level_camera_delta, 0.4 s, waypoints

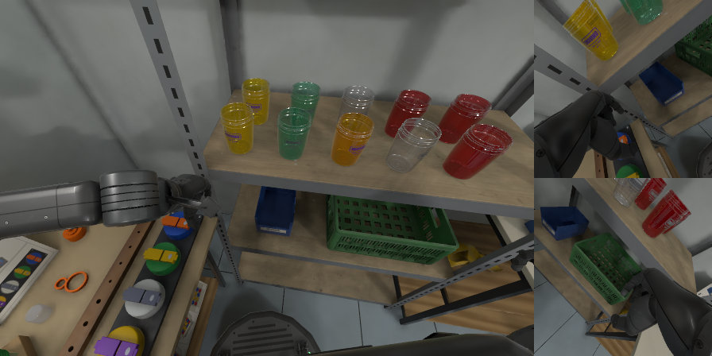R 504 444 118, 0 100 0, -11 0 99, 24, tips 15 19 124, 15 74 126, 6 43 74, -10 40 66, -22 39 60. L -153 443 274, 1 100 0, -17 0 -99, 40, tips 15 -9 124, 15 -84 125, 7 -43 75, -10 -40 66, -22 -39 59. Base. Camera 1428, 0 76 64, 100 0 0

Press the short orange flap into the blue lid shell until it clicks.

done
